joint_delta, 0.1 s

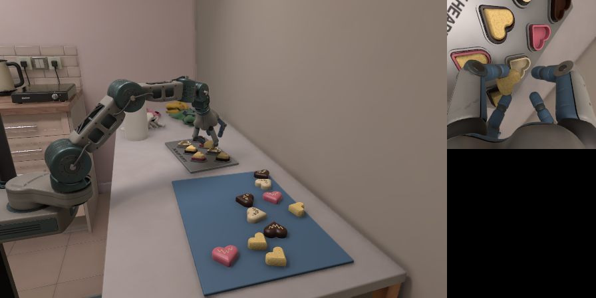R joints 33 -52 41 60 -22 51 37, 731 192 99, 33 36 -87, 94 -2 35, 59, tips 0 -42 157, 37 0 156, 0 36 156, -41 0 157. Torso joints 578. Base. Camera 394 -1010 517, 29 89 -35, 95 -30 1

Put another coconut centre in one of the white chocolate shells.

R478516527485483485492485t500503499i500500500m500500500r506500498 B500500500
